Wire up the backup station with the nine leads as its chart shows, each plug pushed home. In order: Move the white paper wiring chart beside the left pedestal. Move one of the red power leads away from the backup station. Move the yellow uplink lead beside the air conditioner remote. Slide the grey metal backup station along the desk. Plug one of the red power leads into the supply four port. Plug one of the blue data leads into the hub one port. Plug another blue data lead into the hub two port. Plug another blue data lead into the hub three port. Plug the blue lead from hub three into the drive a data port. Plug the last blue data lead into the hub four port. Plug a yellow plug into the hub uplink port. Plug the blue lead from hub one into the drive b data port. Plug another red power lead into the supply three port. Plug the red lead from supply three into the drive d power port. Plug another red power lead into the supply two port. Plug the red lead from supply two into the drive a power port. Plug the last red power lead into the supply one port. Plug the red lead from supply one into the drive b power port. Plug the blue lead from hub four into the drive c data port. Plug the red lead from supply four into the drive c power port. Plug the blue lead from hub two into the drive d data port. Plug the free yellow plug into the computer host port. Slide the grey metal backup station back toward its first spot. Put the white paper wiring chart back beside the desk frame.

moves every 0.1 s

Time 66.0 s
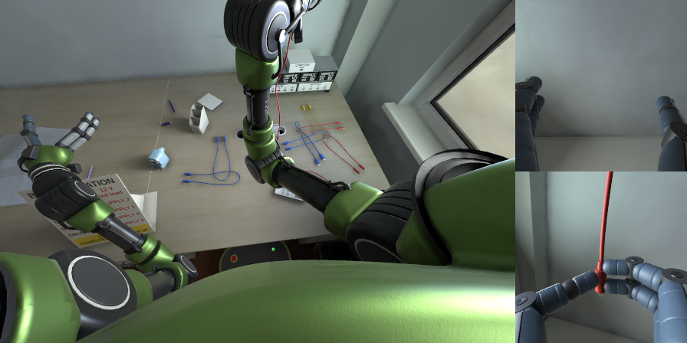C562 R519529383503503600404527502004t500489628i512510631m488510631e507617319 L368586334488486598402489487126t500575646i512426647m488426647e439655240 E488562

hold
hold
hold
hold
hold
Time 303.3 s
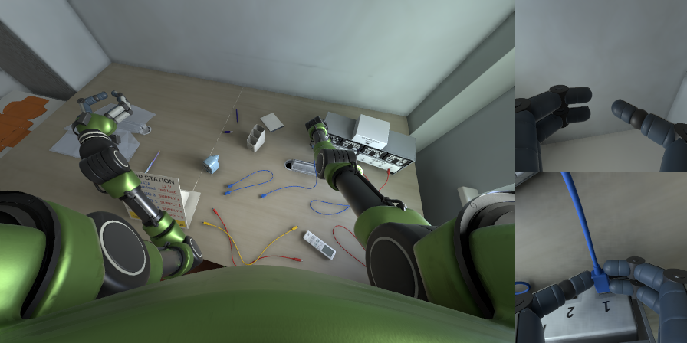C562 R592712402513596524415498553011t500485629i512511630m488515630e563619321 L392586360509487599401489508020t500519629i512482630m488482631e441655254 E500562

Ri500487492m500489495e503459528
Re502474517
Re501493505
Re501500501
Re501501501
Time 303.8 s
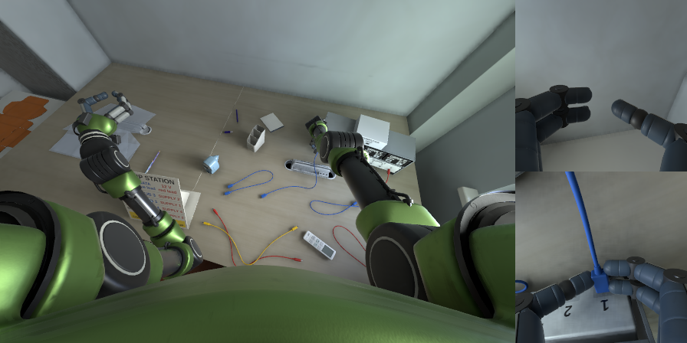C562 R592713403513596525415498553010t500485629i512511629m488514630e564608328 L392586361509487599401489508020t500519629i512482630m488482631e441655253 E500562

hold
hold
R503496501
R503496502
hold
hold
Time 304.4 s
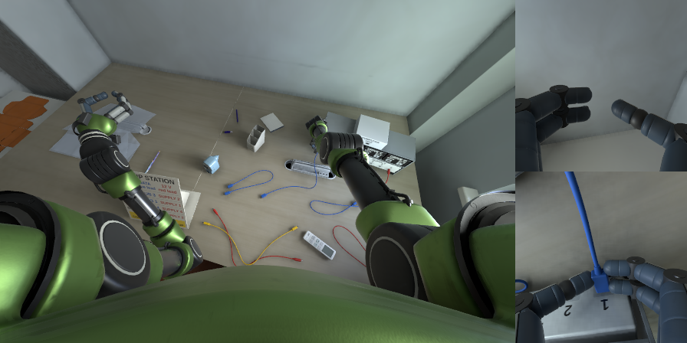C562 R592712403513596524415498553010t500485629i512511629m488514630e564609327 L392586360509487599401489508020t500519629i512482630m488482631e441655253 E500562

hold
hold
R501496499e498532479
R499496494e496549466
R497496489
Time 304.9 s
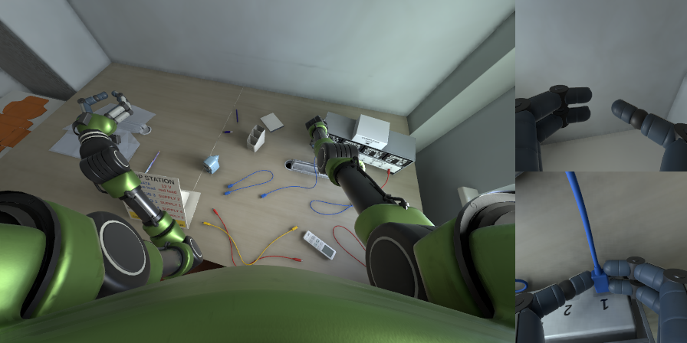C562 R592712402513596525415498553010t500485629i512511629m488514630e563619321 L392586361509487599401489508020t500519629i512482630m488482631e441655253 E500562

R495497483
R493498480
R494499482t500514490i500491496m500488493
hold
R499499497t500510493i500493498m500491495
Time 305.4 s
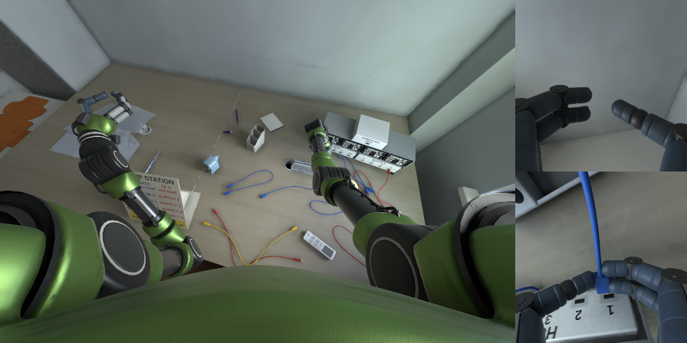C562 R590711397513596525415498553007t500487628i512509628m488514630e561631310 L392586360509487599401489508020t500519629i512482630m488482631e440655253 E500562

Rt500510494i500493498m500492496
hold
hold
hold
R500499497
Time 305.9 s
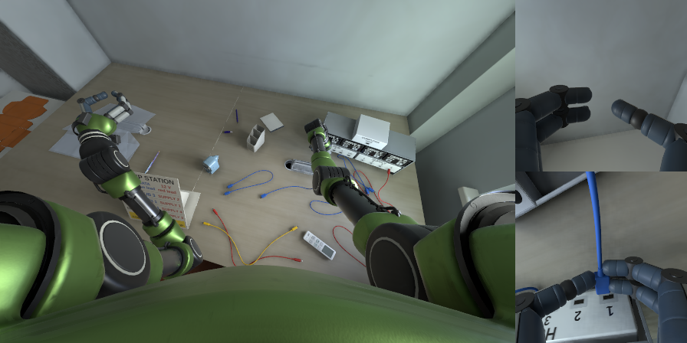C562 R590711397513596525415498553008t500487628i512509630m488514630e561631310 L392586360509487599401489508020t500519629i512482630m488482631e440655253 E500562

R497499493
R495499488
R493499484
R493498483
R495498487
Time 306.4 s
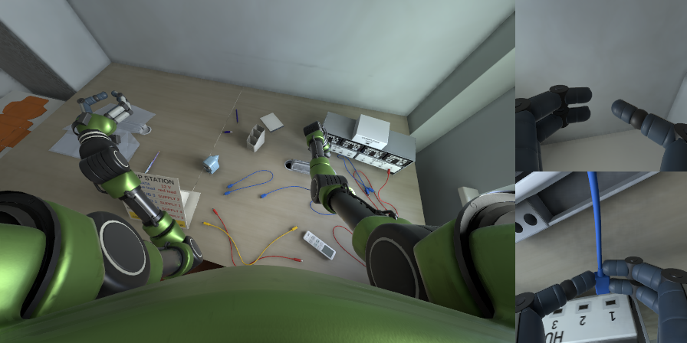C562 R587711392513596525415498553008t500487628i512509630m488514630e560636304 L392586360509487599401489508020t500519629i512482630m488482631e440655253 E500562

hold
hold
hold
hold
hold
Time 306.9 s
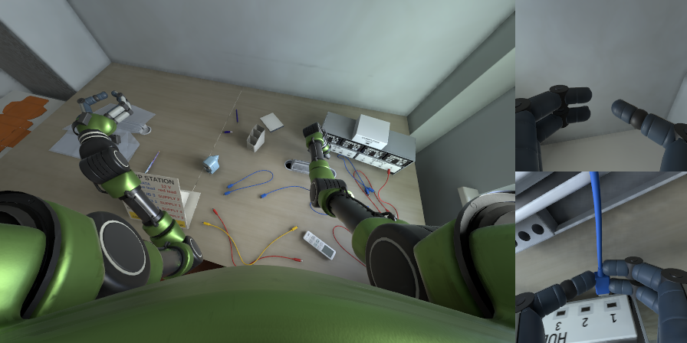C562 R587711391513596525415498553008t500487628i512509630m488514630e560637302 L392586360509487599401489508020t500519629i512482630m488482631e440655253 E500562

R500498499 L500500498
Re500505501 L500504498e500505500
Re500511500 L500509498e500510501
R500500499e500515499 L500513499e499514501
Re500514499 L500511499e499513501
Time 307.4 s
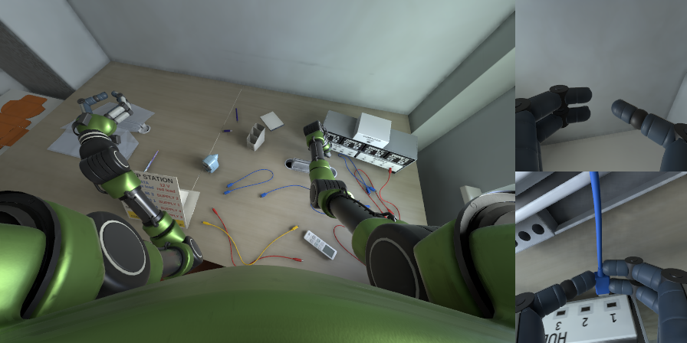C562 R587708391513596525415498553008t500487628i512509630m488514630e560637301 L392586360509487599401489508020t500519629i512482630m488482631e440654253 E500562

L500507499e499509501
hold
hold
hold
R502502500500491503500
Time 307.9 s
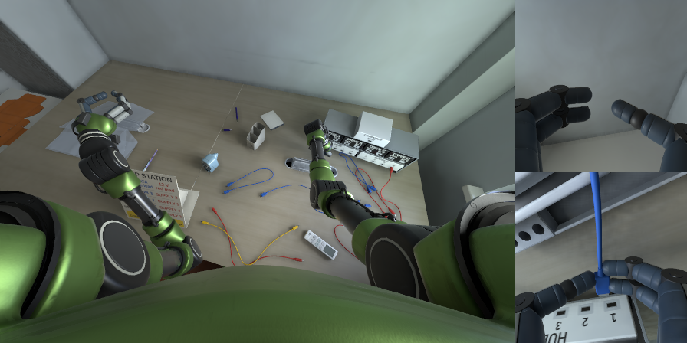C562 R587706391513596525415498553008t500487628i512509630m488514630e560638301 L392586360509487599401489508020t500519629i512482630m488482631e440655253 E500562

R504504503500483506500
R507503508500485505500
R508501514501492503500
R507500516
R506499513
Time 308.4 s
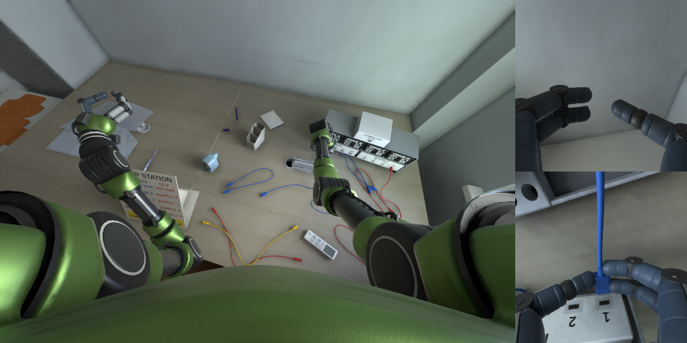C562 R589707396503596526408493539008t500487628i512509630m488514630e562637303 L392586360509487599401489508020t500519629i512482630m488482631e440655253 E500562

R505499509500500500500
R504498507
R504499506
R503499505
R503499504
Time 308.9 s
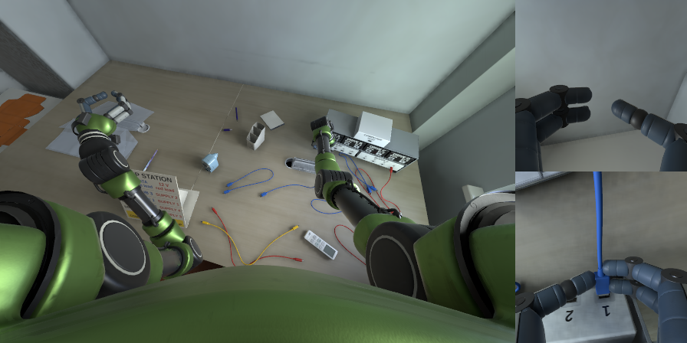C562 R591707400503596526408493539008t500487628i512509630m488514630e563633308 L392586360509487599401489508020t500519629i512482630m488482631e440655253 E500562

R502498504
R502498504
R503498505t500511493i500491495m500491495
R503499506t500513492i500490495m500489494
R504499508t500514491i500489494m500488494
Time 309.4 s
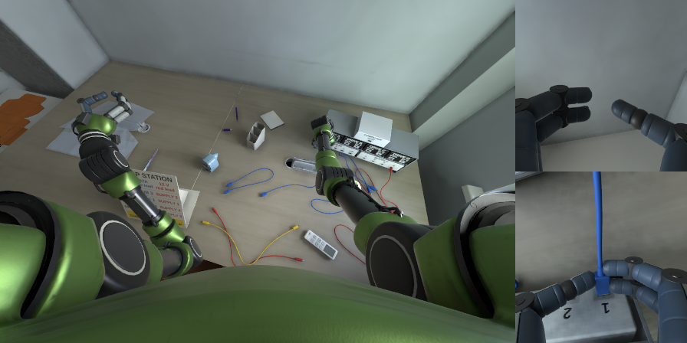C562 R592707401503597526408493539008t500487628i512509629m488514630e564631310 L392586361509487599401489508020t500519629i512482630m488482631e441655254 E500562

R504498508
R505497509
R505498508
R505498508
hold
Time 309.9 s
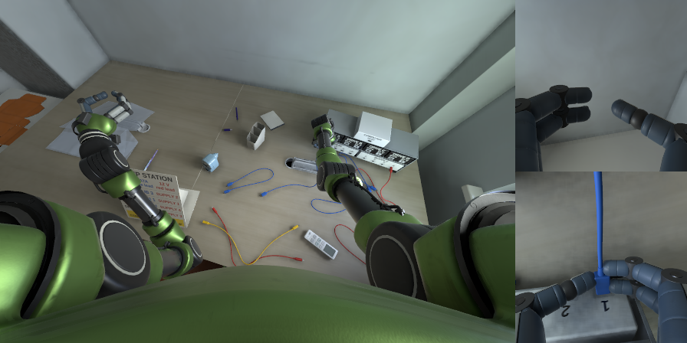C562 R593707403503597526408493538007t500487628i512509629m488514630e565628314 L392586361509487599401489508020t500519629i512482630m488482631e441655254 E500562

hold
hold
R503497505
R501497501
R500498498
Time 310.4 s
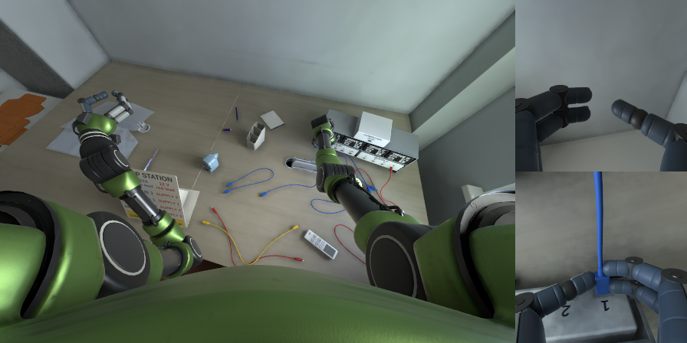C562 R592707402503596526408493538007t500487628i512509629m488514630e565629312 L392586361509487599401489508020t500519629i512482630m488482631e440655254 E500562

R499498495
R499498495
hold
R499498496t500512493i500490496m500489495
Rt500513492i500489495m500488494
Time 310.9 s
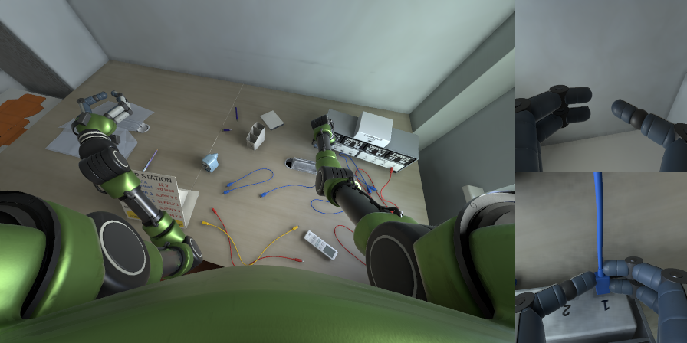C562 R592707401503596527408492538008t500487628i512509630m488514631e564631309 L392586360509487599401489508020t500519629i512482630m488482631e440655253 E500562

hold
R500499498500500500500i500489494
hold
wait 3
Rt500510494i500493496m500491495
Rt500502498i500501499m500497498
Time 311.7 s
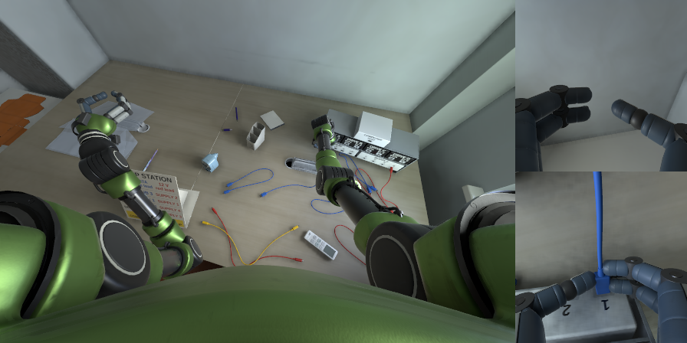C562 R592707401503596527408492538008t500487628i512509630m488514631e564631310 L392586360509487599401489508020t500519629i512482630m488482631e440655253 E500562

Rt500495501i500508500m500503499
Rt500493502i500509501m500504500
Rt500493501i500509501
Rt500496501i500504501m500502500
Rt500499500
Rt500501500
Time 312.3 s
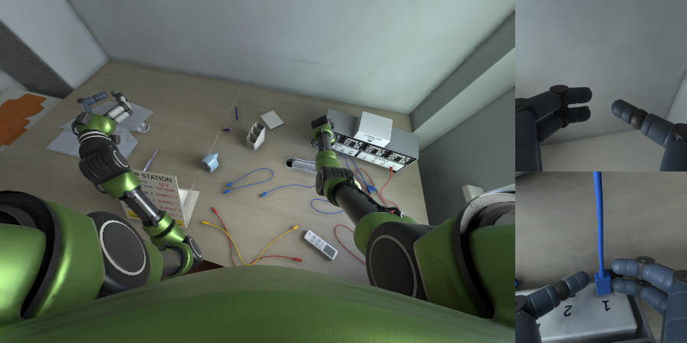C562 R592707401503596527408493538022t500479629i512519631m488519631e564631310 L392586360509487599401489508020t500519629i512482630m488482631e440655253 E500562

R498496496
R495493490
R493486484
R492478481
R492465482
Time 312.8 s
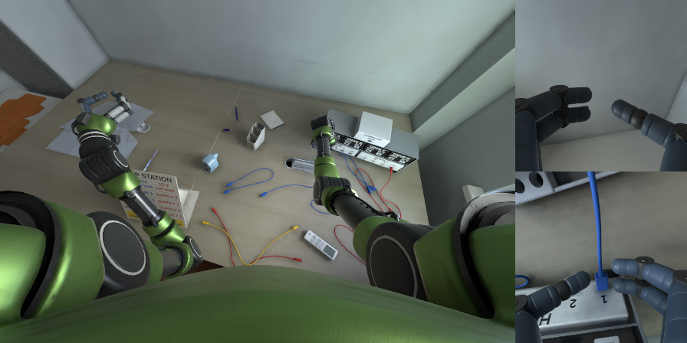C562 R589701396503596527408493538021t500480629i512519631m488519631e563636303 L392586360509487599401489508020t500519629i512482630m488482631e440655253 E500562

R493454484
R492446487499499499500
R489444488498497498500
R478456485497491496500
R465472480496485494500
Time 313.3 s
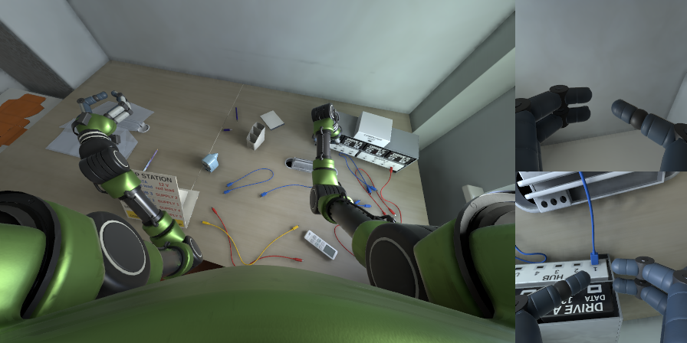C562 R583679390505597525405496532021t500481629i512519631m488519631e560641297 L392586360509487599401489508020t500519629i512482630m488482631e440655253 E500562

R452491473494479491500
R441502469493473489500
R435508467493469489500
R432509468492466490500
R432509469492464492500
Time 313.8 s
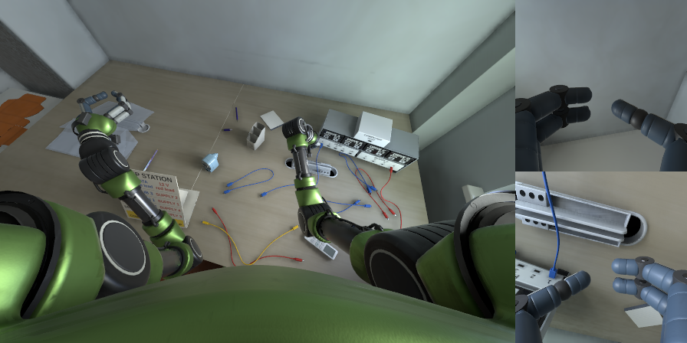C562 R556681376511598518402514487021t500481629i512519631m488519631e550648283 L392586360509487599401489508020t500519629i512482630m488482631e441655253 E500562

R431510471492462493500
R431510472493461494500
R431510473493461495500
R431511474493460496500
R431512475494460497500
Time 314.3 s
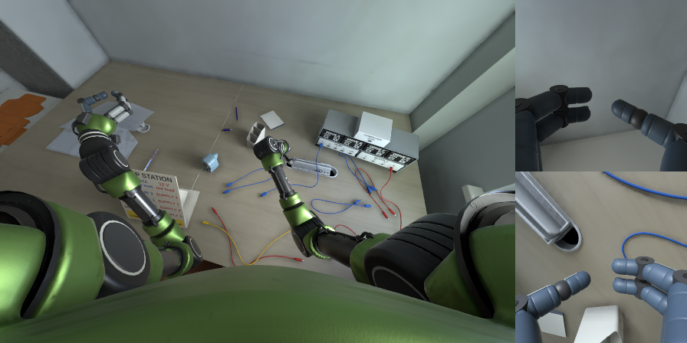C562 R524685363511598514429518431021t500481629i512519631m488519631e545652270 L392586361509487599401489508020t500519629i512482630m488482631e441655253 E500562

R431513475495460498500
R431514474495460500500
R431515472496460501500
R432514471497461502500
R433514470498462503500
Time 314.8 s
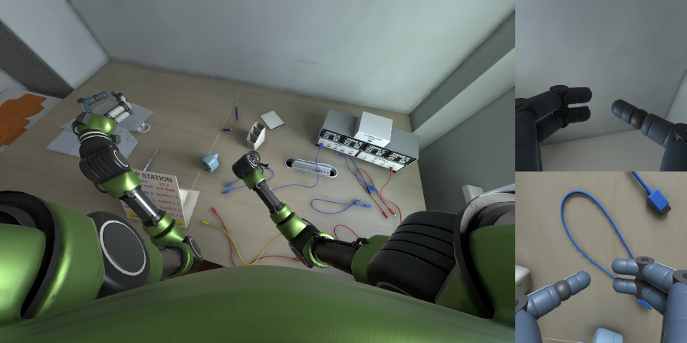C562 R493692351505599513484513402021t500481629i512519631m488519631e543653263 L392586361509487599401489508020t500519629i512482630m488482631e441655254 E500562

R434514469498464505500
R437514467499466506500
R441513467499469507500
R448511469500473507500
R457508473500478507500
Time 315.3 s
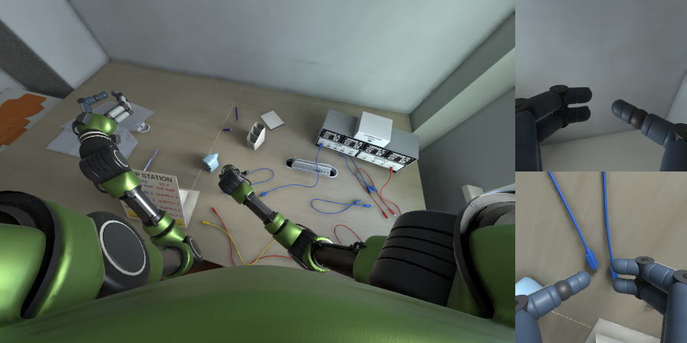C562 R468697338493599511528513405021t500481629i512519631m488519631e542654259 L392586361509487599401489508020t500519629i512482630m488482631e441655254 E500562

R472505481500486505500
hold
R497500497
hold
hold
hold
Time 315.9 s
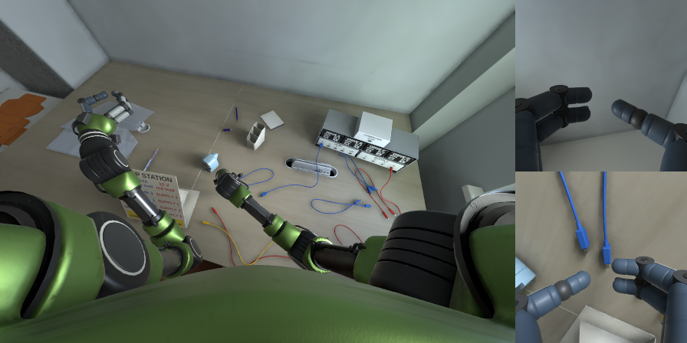C562 R461699333488599510539514409021t500481629i512519631m488519631e542654259 L392586361509487599401489508020t500519629i512482630m488482631e441655254 E500562

hold
R501499500
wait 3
R515492504499505503500 L507511503498502493500t500502500i500497500m500497500
R529485508498510507500 L512525507495504484500
R544477512497515511500 L520537510492506476500m500498500
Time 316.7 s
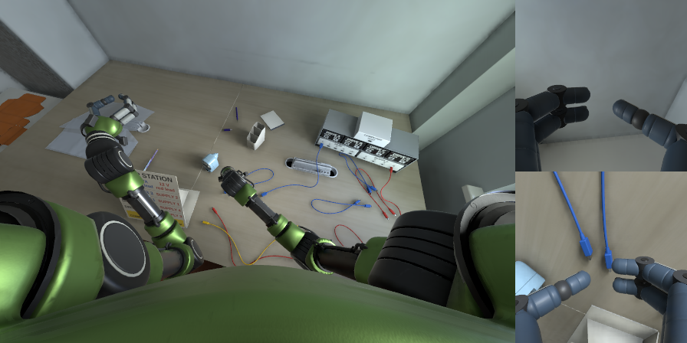C562 R467696335483598509531514406021t500481629i512519631m488519631e545654257 L394592363511489599401501511024t500521629i512480630m488480631e442655253 E500562

R553472513497519513500 L525543511491507471500
R559467513496522515500 L530547511489507467500
R562463511496523517500 L534549510488507464500
R563460510496523519500 L537548508488505463500
R562458510496523521500 L539547505487504462500
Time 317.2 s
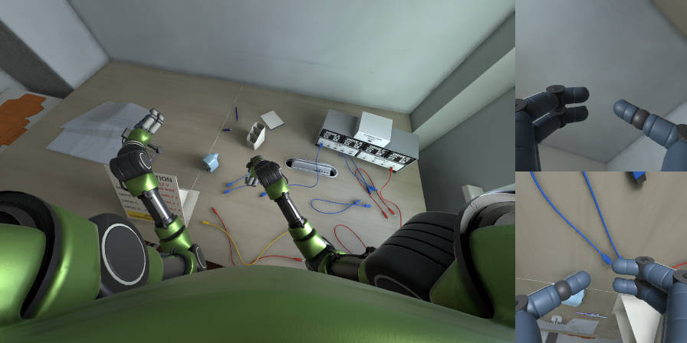C562 R493680342461591512494511401021t500481629i512519631m488519631e556656248 L408614368517497599418554515025t500521629i512480630m488480631e445656248 E500562

R561456510497523522500 L541544502486503462500
R559454510499523523500 L543543500486501462500
R558453510501523523500 L544542497485499463500
R556452511503522523500 L544540494484498464500
R556452513505521522500 L544539489482497465500
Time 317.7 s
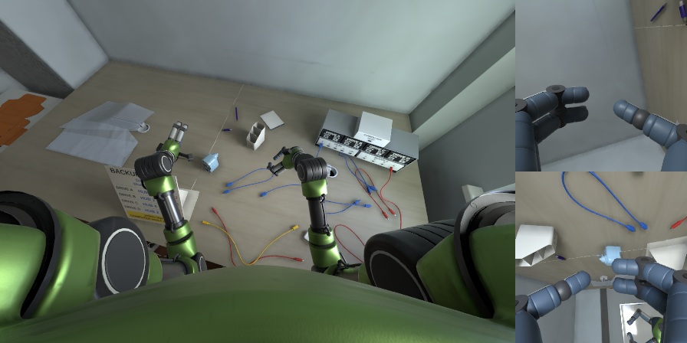C562 R518658348438572530458501409021t500481629i512519631m488519631e558655239 L428634367517509598463593498025t500521629i512479630m488480631e447656242 E500562

R555452514506521522500 L544539486480495465500
R555453515508520520500 L544539481479493466500
R555454515509520518500 L543538477478491468500
R557455514511520516500 L541537472476490470500
R557456514512520515500 L539536468475489472500
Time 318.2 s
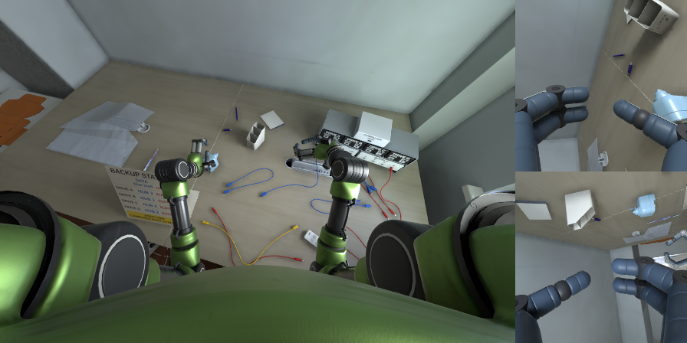C562 R541639355433549555434495425021t500481629i512519631m488519631e555655238 L445650359515530594511594468025t500521629i512479630m488480631e447655236 E500562

R558457513513519513500 L536534464474488475500
R559459512513519511500 L532532462474487478500
R560459510514519509500 L526527463477488482500
R560459509514519507500 L520521467481490486500
R560459507514519505500 L512512479488494492500
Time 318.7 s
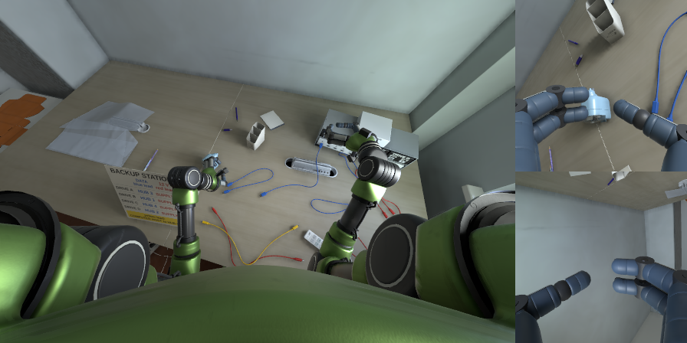C562 R571617362449522583415496448021t500481629i512519631m488519631e554656243 L460665342512560579549566443025t500521629i512479630m488480631e446654229 E500562

R560459505515520503500 L505505490494497496500
R559458503516520501500
R557457502516520500500
R553456499516519498500
R548457497515518497500
